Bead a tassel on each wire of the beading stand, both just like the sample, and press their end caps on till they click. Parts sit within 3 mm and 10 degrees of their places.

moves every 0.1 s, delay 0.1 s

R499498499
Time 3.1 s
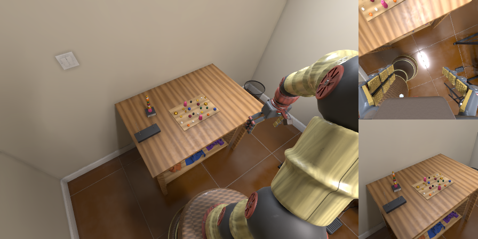C554 R598663362500600500598500519132e558531288

B503497500
B510490500
B519481500
B528472500
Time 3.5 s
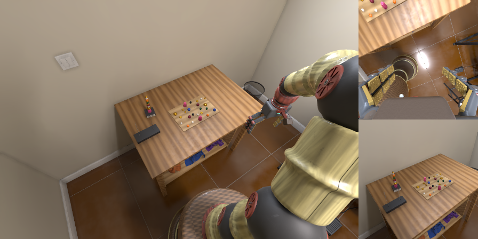C554 R599663363501600500598499519132e558531289

B535466500
B538462500
B539461501
B537463501
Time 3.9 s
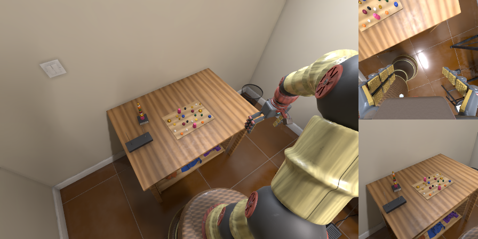C554 R598664363500600500598500519132e558532288

B532468500
B524476500
B515485500
hold
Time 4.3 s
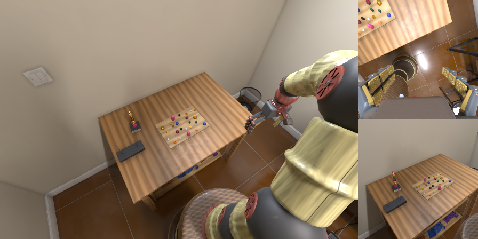C554 R597664361500600500598500519132e556531285

hold
hold
hold
R502501502
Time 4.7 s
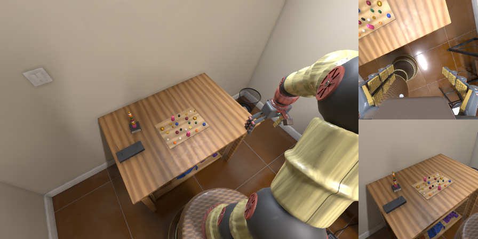C554 R598663362500600500598500519132e558531288

hold
hold
hold
hold
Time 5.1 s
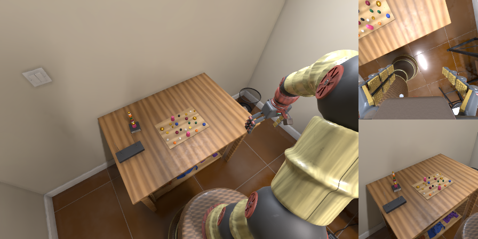C554 R598664362500600500598500519132e558531288

hold
R491497503
R480496508
R466494514
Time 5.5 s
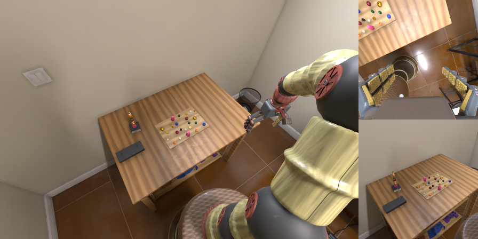C554 R596663363500600500598500519132e557531289

R456492519500499500500
R450491522
R448491523500499501500
R447491524501498501500
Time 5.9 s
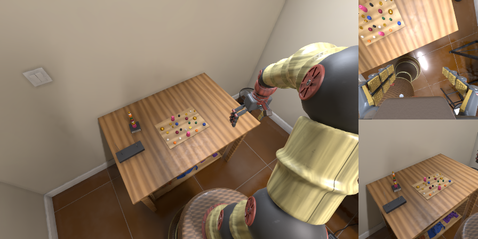C554 R578661372501600499598499520132e553531290

R447491524501498501500
R447491523
R448491524500498501500
R448491524
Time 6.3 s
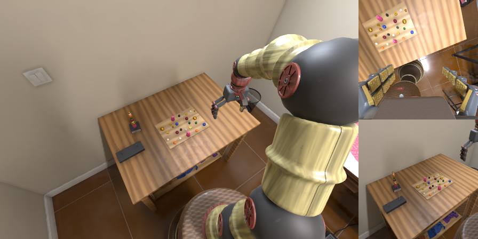C554 R556658382501600500598499522132e547531293

R448492524500498501500
R448491524501498501500
R448491524
R448491524501498502500
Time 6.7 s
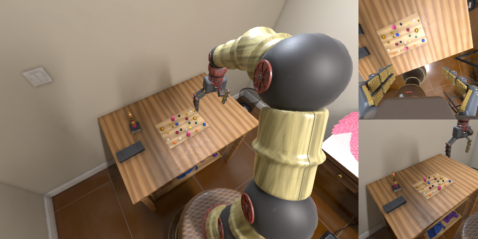C554 R534655392501600500597499524132e540533300

R449492524
R451491523
R454492521500499501500
R461493518
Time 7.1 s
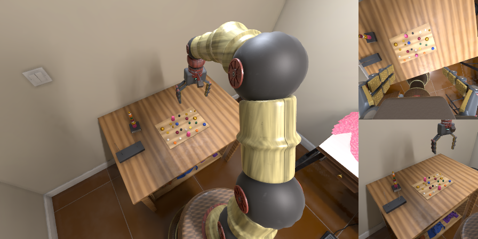C554 R511651403501600500597499526132e531538309

R469494515
R480495510
R488496505
R496497501
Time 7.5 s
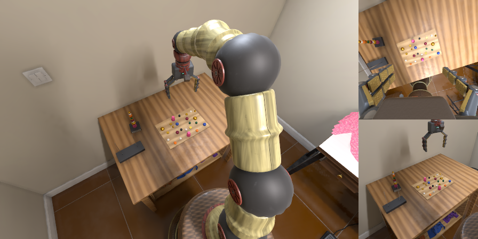C554 R501650408501600500596499526132e528540313

hold
R501498500
hold
hold
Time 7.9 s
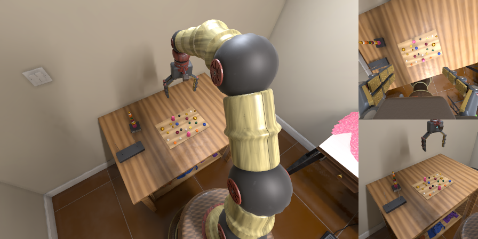C554 R500650408500600500596500526132e527540314

hold
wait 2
R502498498
R503497498
R503497498
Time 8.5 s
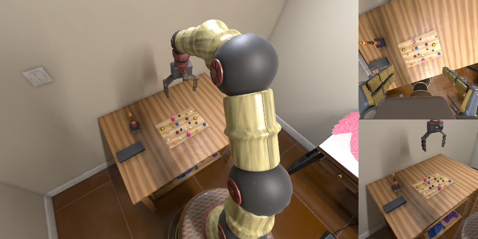C554 R500650408500600500596500526132e527540314

hold
hold
R501499500500499500460
R500506501500499500460
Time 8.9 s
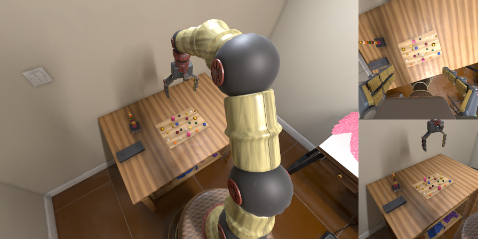C554 R501649408500600500596500526132e527540313

R498515504500500500460
R495528508500499500500
R493538512500497500500
R492546513500495500460
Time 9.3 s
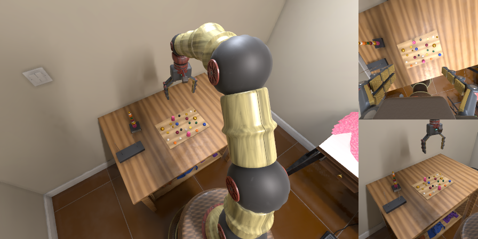C554 R499656410500600500596500528126e525543318

R492547514501493501460
R492547514501492501460
R492547514501492500460
R491548513501492500460
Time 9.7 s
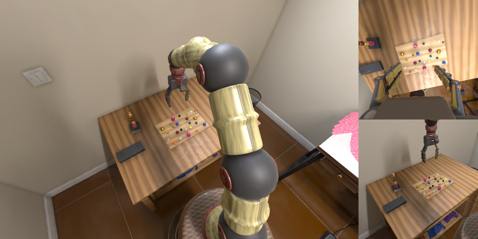C554 R495678417500600499593500538086e520557331

R491549514501492501462
R492548514501492501500
R493548513501492500500
R493545512502493500500
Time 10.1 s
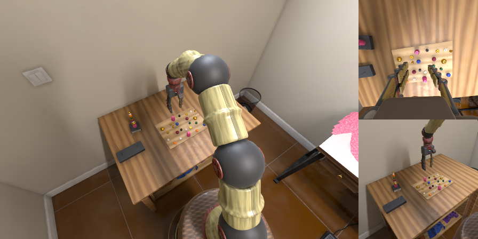C554 R491697422500600499588500547054e517567339

R493542510501494501500
R495534507501496501500
R498527504
R500517502
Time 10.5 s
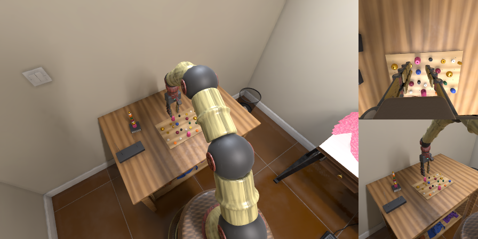C554 R488717426500600499584500554044e513582348

R501510500
R501504499
R501501499
hold
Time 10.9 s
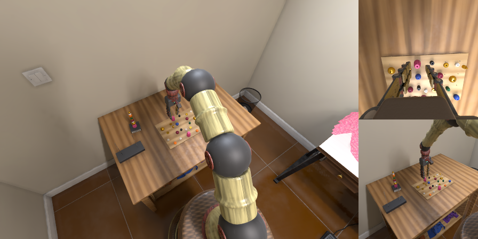C554 R488721427500600500584500554044e513585349

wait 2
R500499499
R499500498
R498502498
R499503498
